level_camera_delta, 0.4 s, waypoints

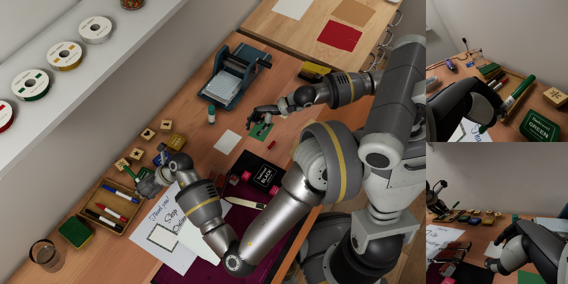R 131 1152 799, -43 69 -58, -83 -4 56, 16, tips 13 19 104, 12 60 105, 5 36 62, -8 33 55, -18 33 50. L -231 1184 606, -28 89 35, 78 0 62, 6, tips 15 -30 104, 18 -49 106, 6 -48 105, -10 -46 101, -23 -43 92. Camera 1267, -1 84 55, 100 1 0

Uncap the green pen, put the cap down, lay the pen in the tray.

R468476497500496502499t500500500i500499500m500499499r500500500l500500500 L548490526508533508494t503459472i497529483m498513493r500504498l500500500
